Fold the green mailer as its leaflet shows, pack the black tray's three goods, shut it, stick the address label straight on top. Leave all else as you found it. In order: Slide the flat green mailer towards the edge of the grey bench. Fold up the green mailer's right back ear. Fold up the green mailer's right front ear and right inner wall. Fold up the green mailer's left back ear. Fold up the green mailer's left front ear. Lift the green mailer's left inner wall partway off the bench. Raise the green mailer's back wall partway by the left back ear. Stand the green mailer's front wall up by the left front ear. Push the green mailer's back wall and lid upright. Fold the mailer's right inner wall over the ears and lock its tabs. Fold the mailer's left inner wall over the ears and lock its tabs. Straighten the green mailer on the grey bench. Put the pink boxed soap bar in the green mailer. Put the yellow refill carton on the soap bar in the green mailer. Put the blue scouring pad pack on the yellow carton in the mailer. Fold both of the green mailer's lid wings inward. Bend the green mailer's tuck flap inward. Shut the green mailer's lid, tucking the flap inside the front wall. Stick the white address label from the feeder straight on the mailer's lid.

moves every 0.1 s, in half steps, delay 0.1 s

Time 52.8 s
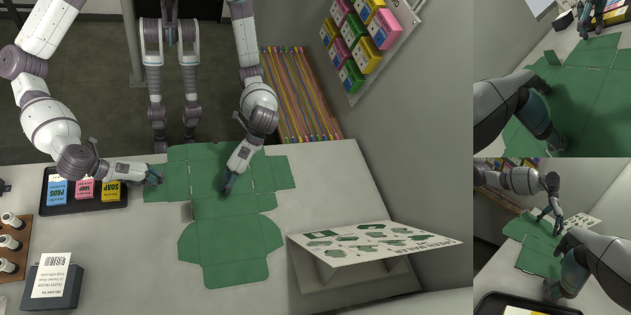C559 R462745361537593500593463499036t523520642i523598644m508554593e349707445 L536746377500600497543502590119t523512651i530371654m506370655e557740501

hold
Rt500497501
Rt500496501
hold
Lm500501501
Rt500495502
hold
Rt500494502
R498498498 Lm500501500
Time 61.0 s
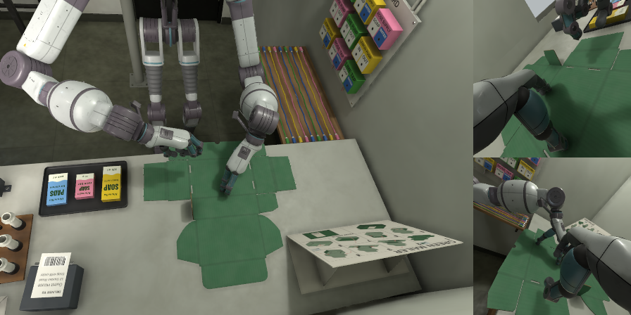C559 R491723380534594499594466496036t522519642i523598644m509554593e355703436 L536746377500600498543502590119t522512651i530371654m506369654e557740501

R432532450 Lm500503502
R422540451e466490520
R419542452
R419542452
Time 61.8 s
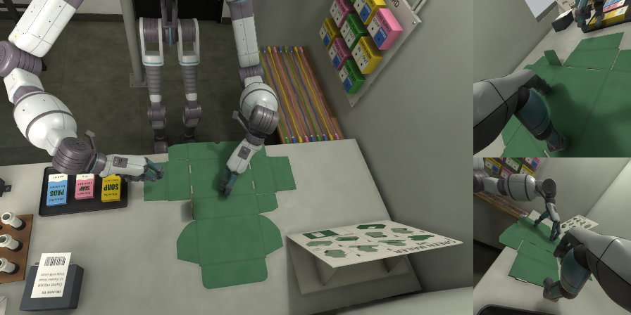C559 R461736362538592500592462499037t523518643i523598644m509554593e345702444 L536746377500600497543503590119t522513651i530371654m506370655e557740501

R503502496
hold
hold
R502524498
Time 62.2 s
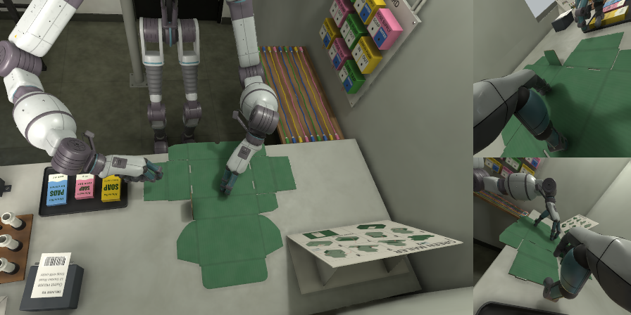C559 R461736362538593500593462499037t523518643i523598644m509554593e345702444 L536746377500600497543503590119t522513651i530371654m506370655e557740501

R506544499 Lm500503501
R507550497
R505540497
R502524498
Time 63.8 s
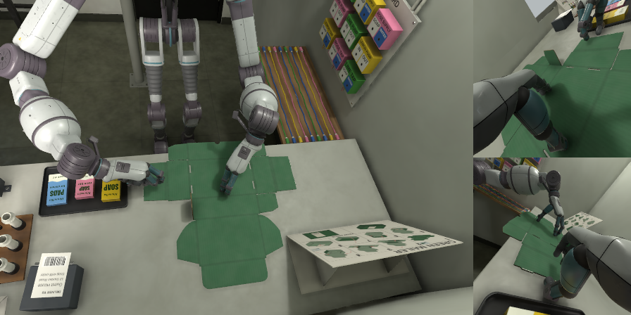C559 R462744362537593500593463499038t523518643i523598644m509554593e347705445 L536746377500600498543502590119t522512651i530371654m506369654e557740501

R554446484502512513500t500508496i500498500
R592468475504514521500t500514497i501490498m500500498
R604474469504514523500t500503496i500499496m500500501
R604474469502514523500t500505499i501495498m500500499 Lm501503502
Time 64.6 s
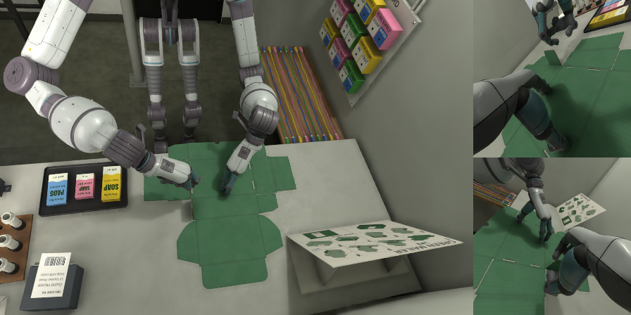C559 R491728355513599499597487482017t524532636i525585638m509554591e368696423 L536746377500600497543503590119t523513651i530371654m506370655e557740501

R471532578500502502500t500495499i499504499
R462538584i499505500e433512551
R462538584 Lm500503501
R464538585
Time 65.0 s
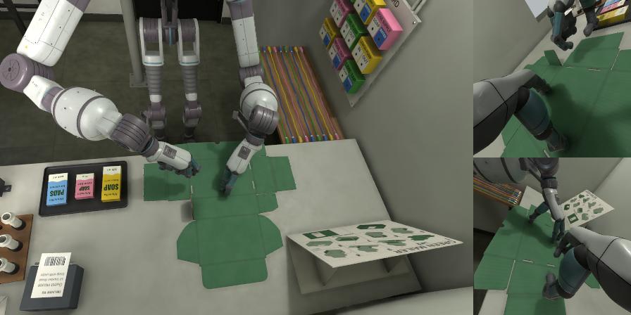C559 R487734371510599498597490479028t524524635i524592637m509554592e359699430 L536746377500600497543502590119t522513651i530371654m506370654e557740501

R463538587
R471542570
R487548534
R503550507
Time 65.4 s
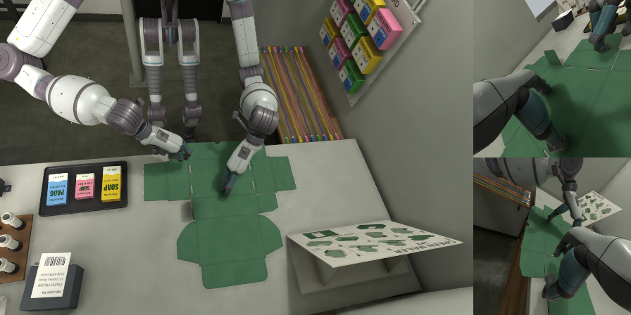C559 R479741389510599497597490479030t524523635i524593637m509554593e346701442 L536746377500600498543502590119t522512651i530371654m506369654e557740501

R507546495 Lm500504502
R505534497
hold
R500510498
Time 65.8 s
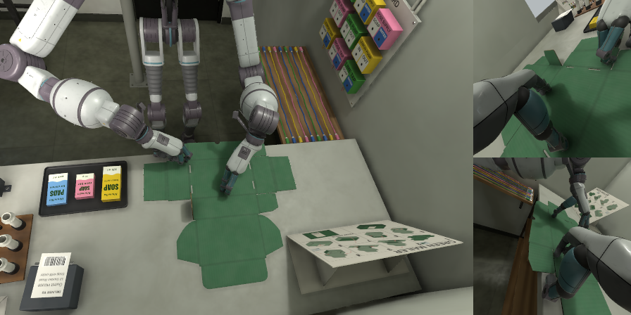C559 R480750390510599498597490480030t523523634i524593637m509554593e347704444 L536746377500600497543502590119t522513651i530371654m506370654e557740501

Rt501499501
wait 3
Rt501498502
Lm501504501
Rt502498502i500501499
hold
R506510499
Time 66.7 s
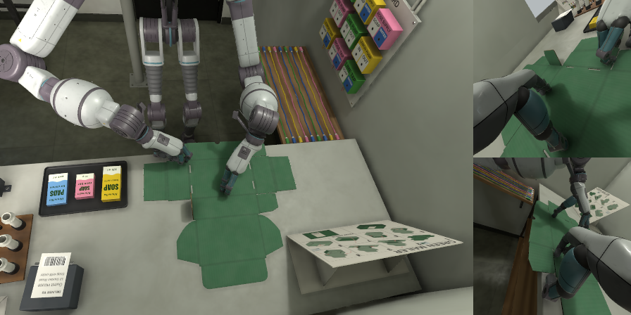C559 R480750390509600498597490480030t524523635i524594636m509554593e347704444 L536746377500600498543502590119t522512651i530371654m506370654e557740501

R514508501t501498502i500500501
R520506502
R520506502
R516504501
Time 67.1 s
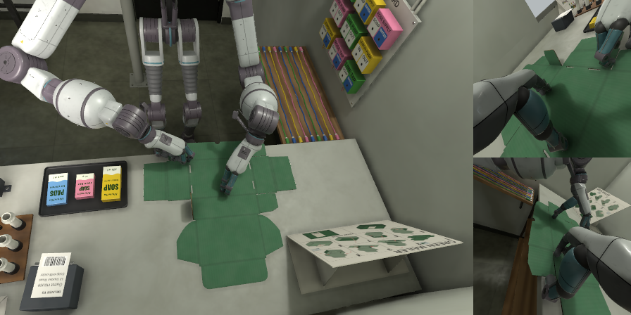C559 R482749390509600498597491480032t524521636i524594637m509554593e349705443 L536746377500600498543502590119t522512651i530371654m506370654e557740501

R514498501
R512494500
R512488500t503503498
R512484500t503505497 Lm500503502
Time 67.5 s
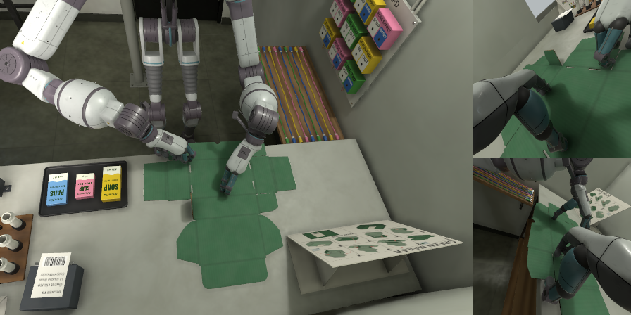C559 R483748391509600498598491480035t523518638i524594637m509554593e350705442 L536746377500600497543502590119t522513651i530371654m506370654e557740501

R513482498500502498500
R513484498t502506497
R509484498t499501499
R509482498
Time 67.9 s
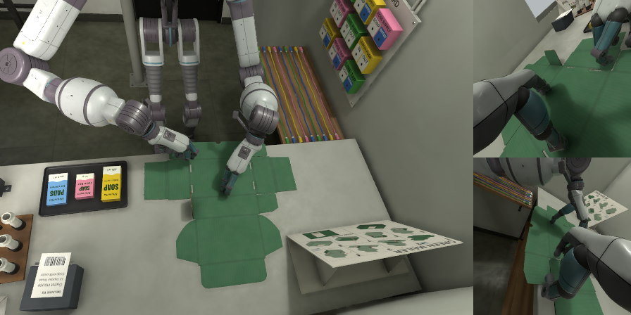C559 R485744391510599498597490479029t525524635i524594637m509554593e351704441 L536746377500600497543503590119t522512651i530371654m506370655e557740501

R511480498
R516480499
R520478500t500499500
R526476501
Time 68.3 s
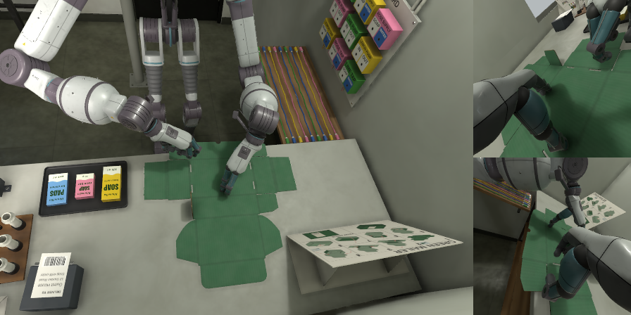C559 R488739392510599498597490479030t524523635i524594637m509554593e353704439 L536746377500600497543503590119t522512651i530371654m506370655e557740501

R535476500
R542488502
R548502503 Lm500502501
R550512503
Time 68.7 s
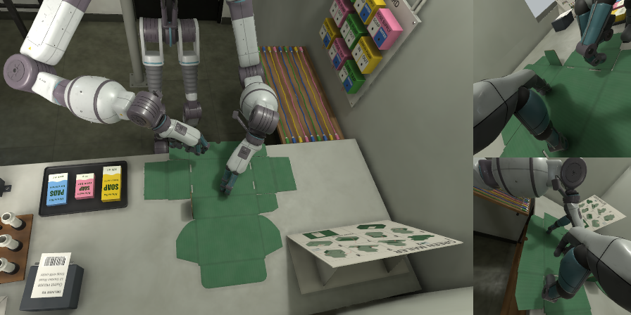C559 R496735393510599498597490479031t524523635i524594637m509554593e359705435 L536746377500600497543503590119t522512651i530371654m506370655e557740501

R550518503
R550524503
R548528503
R544532504
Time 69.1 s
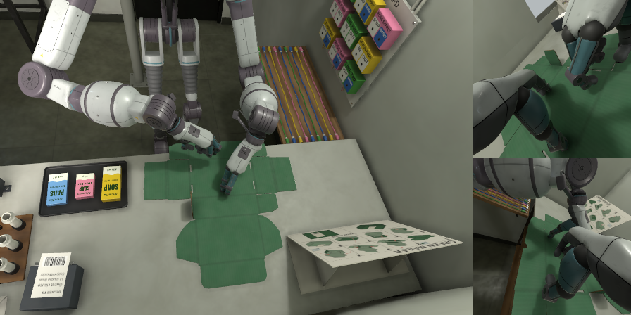C559 R506738394510599499597490479031t524523635i524594637m509554593e369709433 L536746377500600497543502590119t522512651i530371654m506370654e557740501

R538538503e529516499
R528540501
R518536499
R511526498
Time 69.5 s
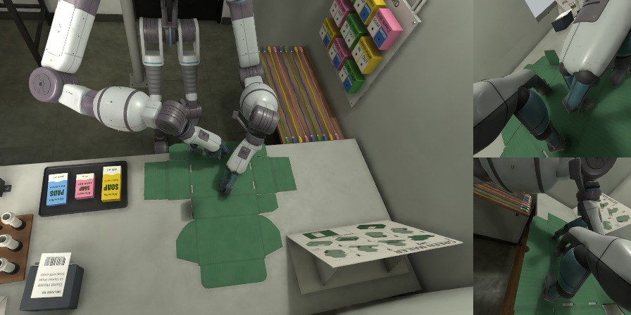C559 R514746395510600499597490479031t524523635i524594637m509554593e375713433 L536746377500600497543502590119t522512651i530371654m506370654e557740501

R504514499 Lm500501502
R489486496
R467452492
R449438488
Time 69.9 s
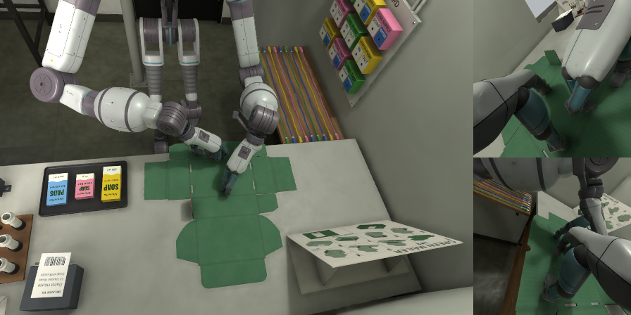C559 R513745395510599498597490479031t524523635i524594637m509554593e376713434 L536746377500600497543503590119t522512651i530371654m506370655e557740501

R439448488 Lm499501501
R441450489
R449438488t500500501 Lm499501500
R463444479501494494500t498496507i499503506
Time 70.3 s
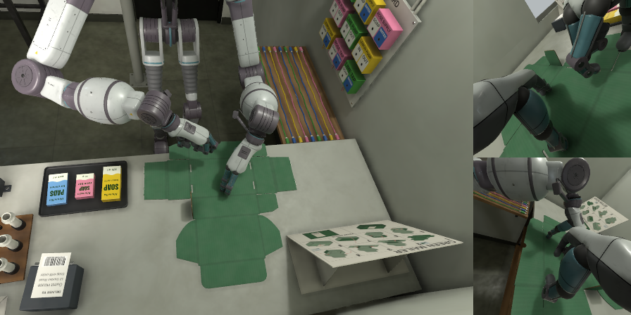C559 R500732393511599498597489479031t524523635i524594637m509554593e365707433 L536746377500600497543503590119t522512651i530371654m506370655e557740501

R473466462499486482500t497497506i498504507
R477484451499482473500 Lm500501501
R478488445499482471500t500500501
R472494444499486473500t501499501
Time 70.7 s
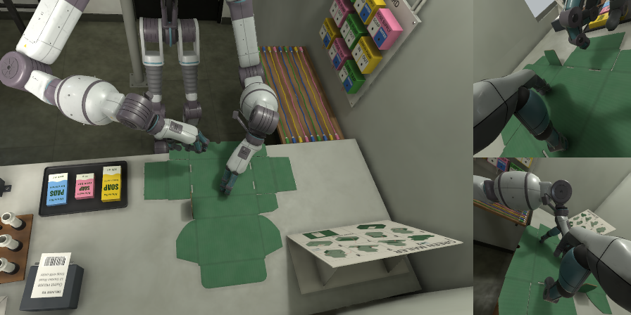C559 R495724386525597498596475489036t521519641i522598644m509554593e357702434 L536746377500600498543502590119t522512651i530371654m505370654e557740501

R459506447498488479500t501499502
R442522450498492487500
R428534452
R421542453
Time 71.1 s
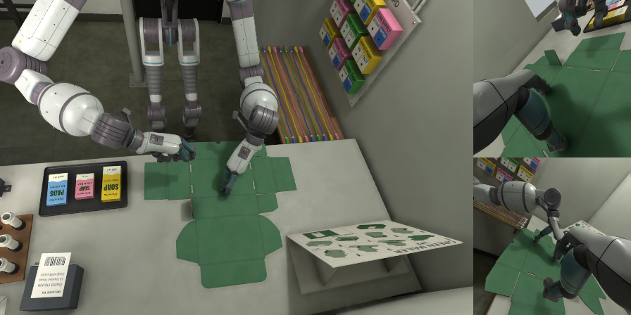C559 R485725376537593499593463497037t523518643i522598644m509554593e351702438 L536746377500600498543502590119t522512651i530371654m506370654e557740501

R419542454
R419542454
R419542454e475490516
R442532465 Lm500501502
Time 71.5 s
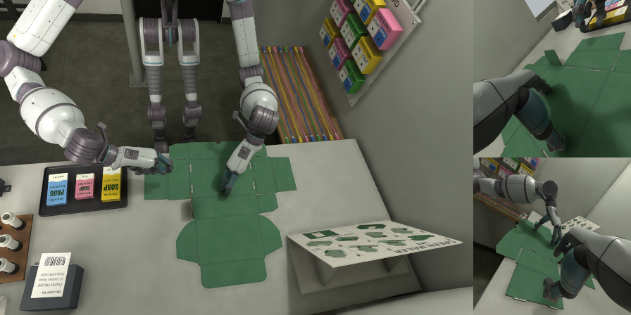C559 R467734366538593499593462497037t523518643i522598644m509554593e345701443 L536746377500600498543502590119t522512651i530371654m506370654e557740501

R475516483
R497506495
hold
Lm500500501
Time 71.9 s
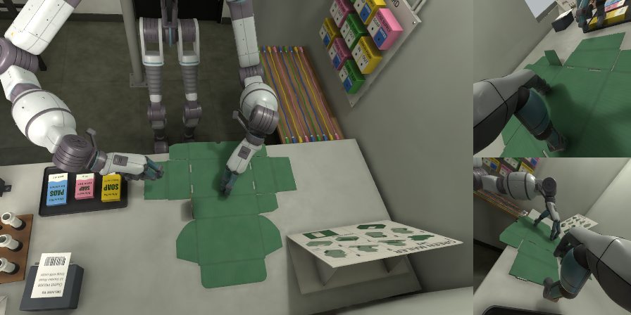C559 R461736363537593499593463497037t523518643i522598644m509554593e343700445 L536746377500600497543503590119t522512651i530371654m506370655e557740501

hold
R503510496
R505530497
R507546497
R507546497
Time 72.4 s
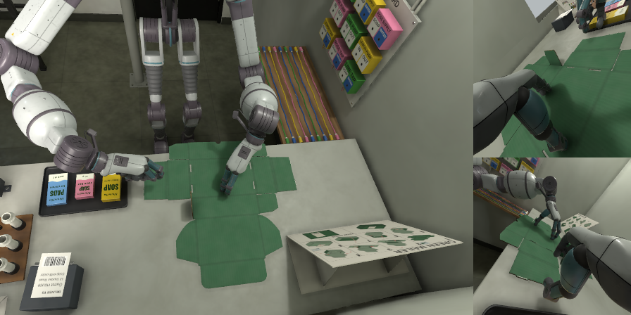C559 R462739363537593499593463497037t523518643i522598644m509554593e344701445 L536746377500600497543503590119t522512651i530371654m506370655e557740501

R504536499
hold
R500512498
Rt501497501
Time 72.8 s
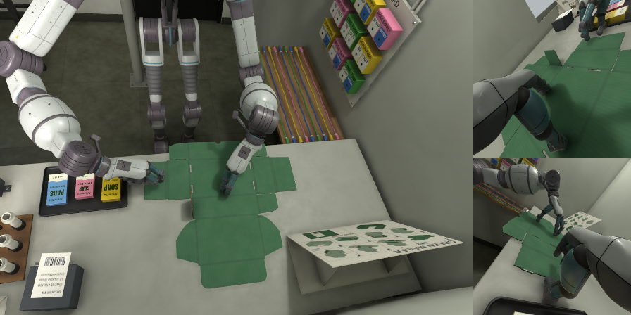C559 R462745363537593499593463497035t522521642i522598644m509554593e345704446 L536746377500600497543503590119t522512651i530371654m506370655e557740501

hold
Rt501496501 Lm500500501
Rt500495501 Lm500500501
Lm500500501
Rt500494501 Lm499500500
Rt501494501 Lm499500500
Lm500501500
R506508501t501493502 Lm500500501
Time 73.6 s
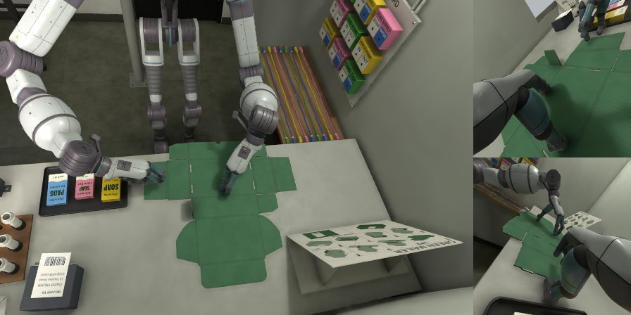C559 R462745363537593499593463497035t522520642i522598644m509554593e345704446 L536746377500600498543502590119t522512651i530371654m505369654e557740501

R513504505502502498500
R519504506
R520506504
R516502501
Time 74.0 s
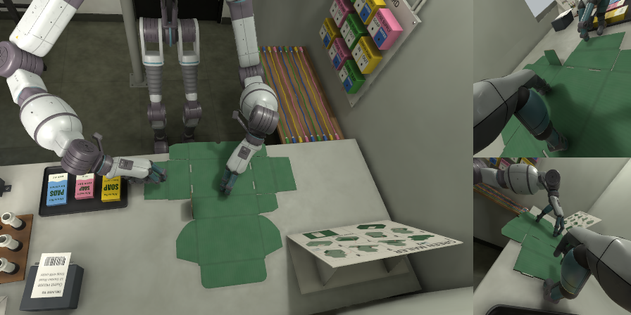C559 R464744364537593499593463496040t521516643i522598644m509554593e346704445 L536746377500600498543502590119t522512651i530371654m506369654e557740501

R510496500t502499501
R504492499t502500500 Lm501501501
R505486497t502502500
R507484497t502503499
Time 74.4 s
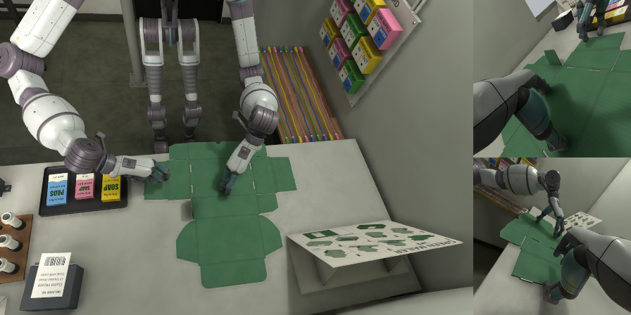C559 R466743365537593499593463496042t522513644i522598644m509554593e346704445 L536746377500600498543502590119t522512651i530371654m506370654e557740501

R509484498t501504499 Lm500501502
R510484500t501506498
R512484500t500507498
R514482499e500492492 Lm500500501
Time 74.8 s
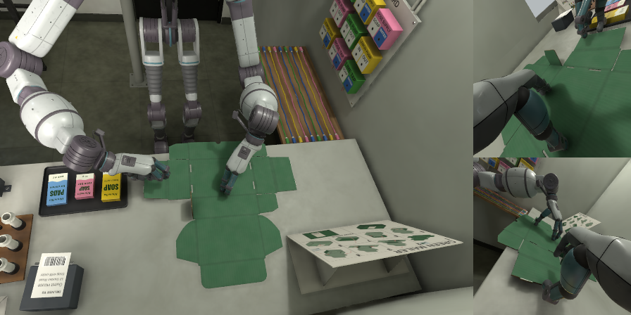C559 R466739365537593499593463496042t523514644i522598644m509554593e346703444 L536746377500600497543502590119t522512651i530371654m506370654e557740501

R518480499t500507498e500492492
R524480501
R530480502t500506498
R538478501t500506498
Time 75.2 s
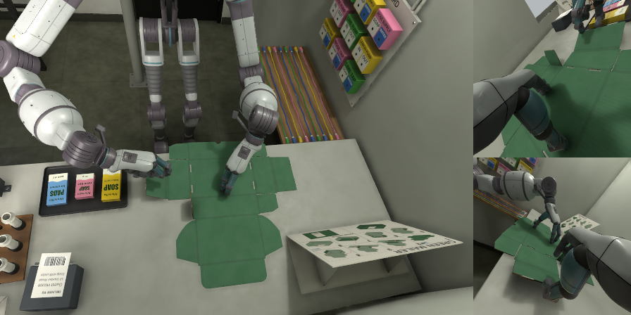C559 R468733365536593499593464496039t523517643i522598644m509554593e345700442 L536746377500600497543503590119t522512651i530371654m506370655e557740501

R544480502
R520488500t499504498
R479498492t499502499 Lm501500501
R449522488t499499501
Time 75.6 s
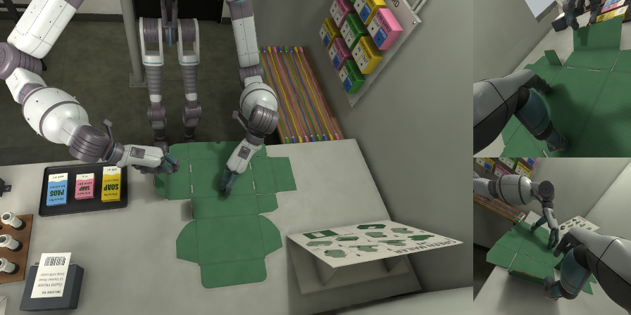C559 R474728366536593499593464496034t523522641i522598644m509554593e348699439 L536746377500600498543502590119t522512651i530371654m506369654e557740501

R443550489t500496502
R461572493
R485574495e501518518 Lm500500501
R517554497t500499500
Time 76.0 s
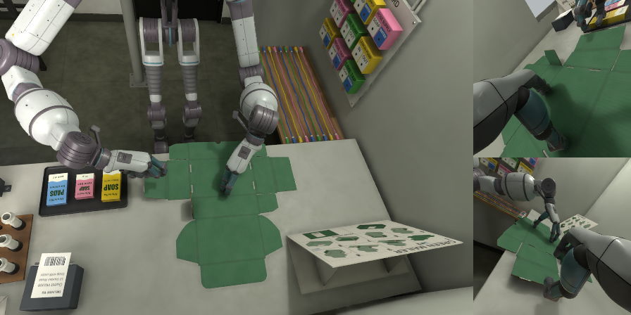C559 R464736365538593499593462496036t522519642i522598644m509554593e344701445 L536746377500600497543502590119t522512651i530371654m506370654e557740501

R544522502
R552484504
R544450502
R540428502
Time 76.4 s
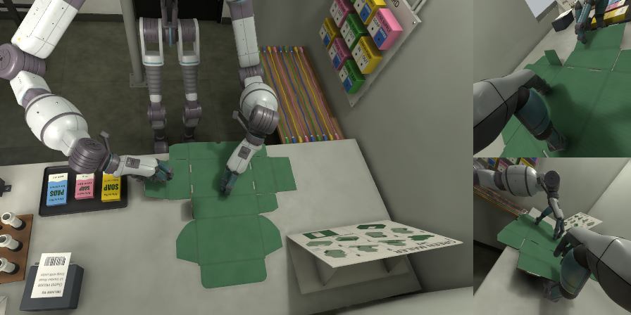C559 R470741365537593499593463496037t523518642i522598644m509554593e348704443 L536746377500600497543502590119t522512651i530371654m506370654e557740501

R542422504500500500500 Lm499500501
R552426504e517478465
R562432504
R566444504
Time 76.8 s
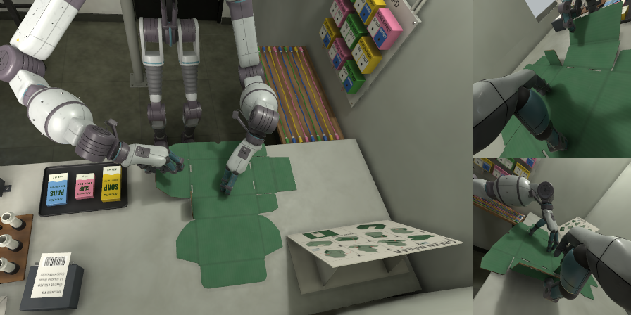C559 R480725367537593499593463496038t522518642i522598644m509554593e351700437 L536746377500600497543502590119t522512651i530371654m506370655e557740501

R566458504
R546468503
R514470499
R487466495
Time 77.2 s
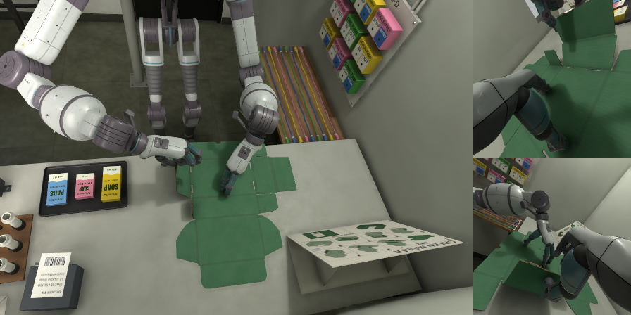C559 R493714368537593499593463496038t522518642i522598644m509554593e358698430 L536746377500600497543502590119t522512651i530371654m506370655e557740501

R471458492t500500502i500501501
R489476494501502506500t499496507i499504506 L506498501
R524510502501504516500t499494510i499506510 L518460501e510490479
R549530509502504523500t498492508 L537438497502508500500t499501501m501501500e528480471
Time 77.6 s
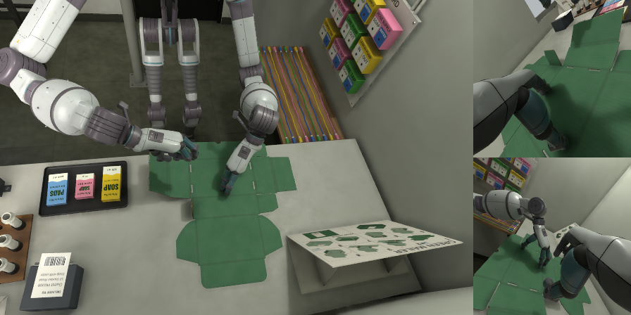C559 R489707368536593498593464495040t522517645i522600646m509554593e356694428 L536746378500600498543502590119t525510651i530371654m505369655e557740501

R553530512502506523500t500493504i500505503 L553444498498522502500t496504501e548470474
R550536514502506523500t500501501i500500501 L563464500497530504500t496504500e556468482
R550534514502508523500t502499500i500503500 L563470500497534506500m500500499e554468482
R551532510503512519500t501495500i500505501 L564470498497534506500e553466479
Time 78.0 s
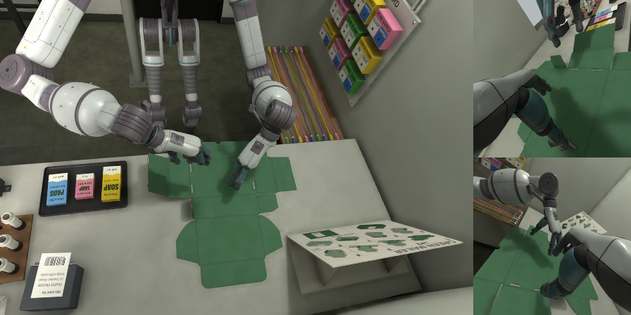C559 R499713370519598499598481491051t521509653i521606654m509554593e366693421 L546734377499600497555503584119t522513652i530371654m506370655e566735496

R553532508504518513500t500490500i500509500 L564472496497534504500e551464477
R555530508502520511500t499489500i500510500 L566470496497534504500e548460474
R555530508500520510500t499489500i500511500 L564470498497534506500e542460473
R540520505500516508500t500489500i500511500 L545480498497524504500
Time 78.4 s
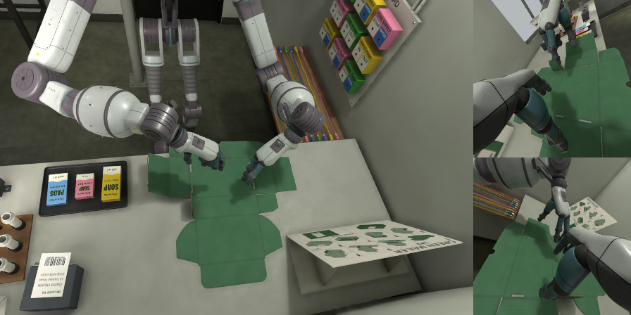C559 R510720372508600500598493479063t521501653i521615655m509554593e378694416 L560727376495600495575507566119t522514652i530371654m506370654e577727491

Rt500489499i500510499 L518494499
R500502500i501506498
Rt500496499
hold
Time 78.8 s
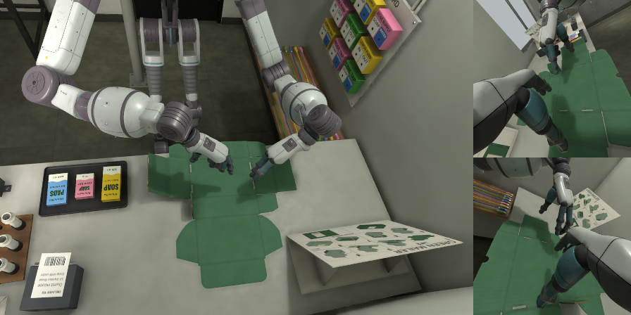C559 R515722373504600500596496472083t521488652i521627653m509554593e383695415 L566725376492600494581510558119t522514652i530371654m506370654e581723488

Ri500501500
R502502502 L502504500
R501502504 L504506501
hold
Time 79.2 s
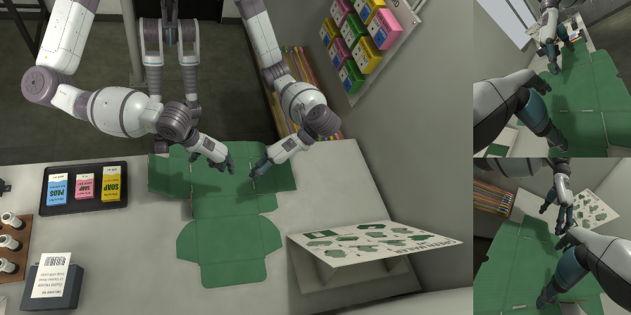C559 R515722373504600500596496472086t521486652i522630653m509554593e383695415 L566725376492600494581510558119t521514652i530371654m506370654e581723488

hold
hold
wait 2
R524514503501508504500
R544522506502516509500
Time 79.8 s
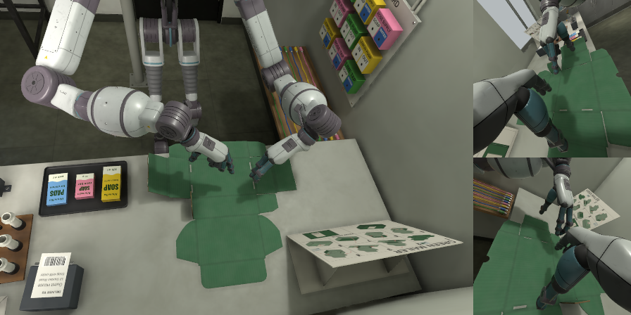C559 R515722373504600500596496472085t521486652i522630653m509554593e383695416 L566725376492600494581509558119t521514652i530371654m506370654e581723489

R535518507501512506500
R514506501
hold
hold
